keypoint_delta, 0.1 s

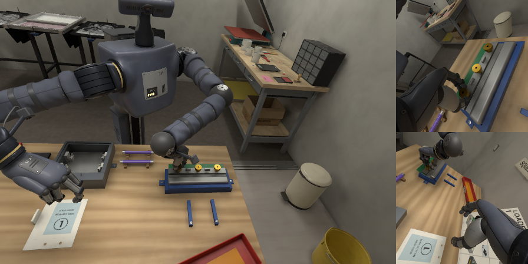R -281 470 295, 0 100 0, 100 0 -8, 62, tips 15 8 125, 24 86 125, 6 86 125, -10 40 66, -22 39 60. L 4 602 533, -1 100 0, -42 0 -91, 20, tips 15 -29 124, 23 -64 125, 7 -65 125, -10 -43 56, -22 -42 51. Base. Camera 670, 8 61 78, 99 -13 0

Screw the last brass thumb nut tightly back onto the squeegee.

R499500501496500499505500499t500500500i500500500m500500500r500500500l500500500 L498499501508501513495501486t499490498i500504499m500504499r500500500l500500500 B500500500
